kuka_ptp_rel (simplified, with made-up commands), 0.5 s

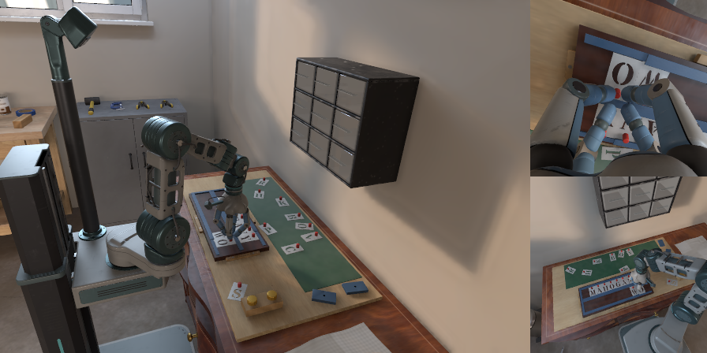R joints 55 -83 0 128 -1 55 -33, 392 -7 65, -5 -1 -100, 48 88 -3, 18, tips 0 -19 157, 18 0 156, 0 18 156, -18 0 156. Torso joints 510. Base. Camera 91 -989 775, 36 83 -43, 93 -37 4

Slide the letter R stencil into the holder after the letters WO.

PTP_REL {A1 -11.60, A2 2.17, A3 7.05, A4 -10.62, A5 2.27, A6 -4.45, A7 6.35}
GRIP(13.5)
SET_thumb({thumb_x 0.0, thumb_y 0.6, thumb_z 0.2})
SET_index({index_x -0.4, index_y 0.0, index_z -0.5})
SET_middle({middle_x 0.0, middle_y -0.7, middle_z -0.7})
SET_ring({ring_x 0.7, ring_y 0.0, ring_z -0.7})
